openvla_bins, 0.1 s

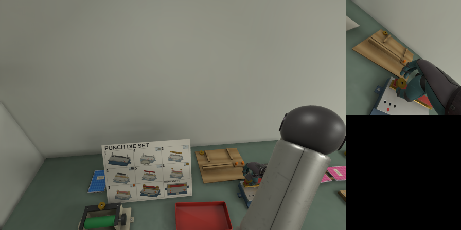R 373 314 808, 1 79 61, -7 -61 79, 35, tips 15 22 124, 24 72 125, 6 72 126, -10 40 66, -22 39 60. Base. Camera 846, 0 -79 -61

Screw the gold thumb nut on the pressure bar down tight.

128 128 127 127 95 102 93 128 128 128 128 128 128 128 128 128 128 128 128 128 128 128 128 128 128
